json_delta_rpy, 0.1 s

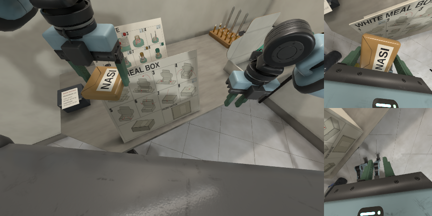R 438 -227 197, -2 0 -100, -1 -100 0, 28. L 394 170 319, 0 -1 -100, 1 -100 1, 90. Base. Head 5 58. Camera 183 6 535, 53 4 -85, 8 -100 0

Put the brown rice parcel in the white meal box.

{"left": {"grip": 0.78}, "base": {"forward": 4.5, "left": -11.3, "turn_left": 0.4}}
